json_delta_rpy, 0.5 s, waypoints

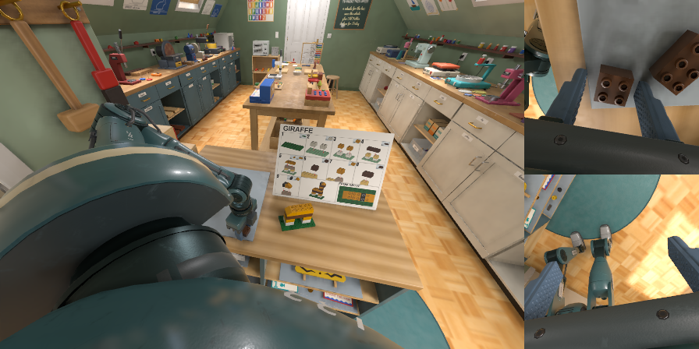R 379 -263 316, 0 0 -100, 0 -100 0, 110. L 246 361 25, 0 1 -100, 92 40 1, 50. Base. Head 50 41. Camera 83 65 575, 48 58 -66, 77 -64 0

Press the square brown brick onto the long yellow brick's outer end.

{"left": {"position": {"x": 0.7, "y": 0.8, "z": 0.5}, "grip": 0.00}, "base": {"forward": 0.1, "left": 0.0, "turn_left": 0.0}, "head": {"pan": -0.2, "tilt": 0.0}}
